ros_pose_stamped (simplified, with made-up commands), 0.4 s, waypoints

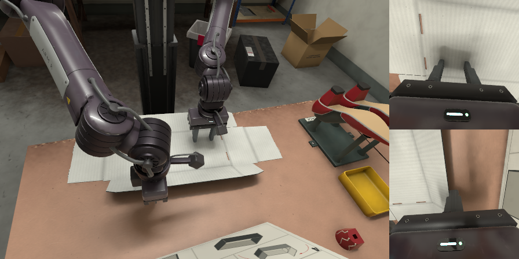R 477 -104 57, 1 0 -100, 100 -9 1, 0. L 312 80 14, 0 0 -100, -10 -100 0, 45. Base. Camera 685 -122 559, -58 26 -77, 29 95 11
right_pose: {position: {x: 0.4773, y: -0.1044, z: 0.0574}, orientation: {x: 0.740, y: 0.673, z: 0.002, w: 0.002}}
right_gripper: {position: 0.0000}
left_pose: {position: {x: 0.3121, y: 0.0802, z: 0.0137}, orientation: {x: -0.999, y: 0.049, z: 0.002, w: 0.000}}
left_gripper: {position: 0.0451}
base: {forward: 0.0000, left: 0.0000, turn_left: 0.000}

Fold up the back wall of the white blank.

right_pose: {position: {x: 0.4281, y: -0.1003, z: 0.0797}, orientation: {x: 0.808, y: 0.589, z: 0.000, w: -0.002}}
left_pose: {position: {x: 0.3116, y: 0.0807, z: 0.0051}, orientation: {x: -0.999, y: 0.043, z: -0.002, w: 0.001}}
left_gripper: {position: 0.0452}
base: {forward: 0.0001, left: 0.0001, turn_left: 0.000}
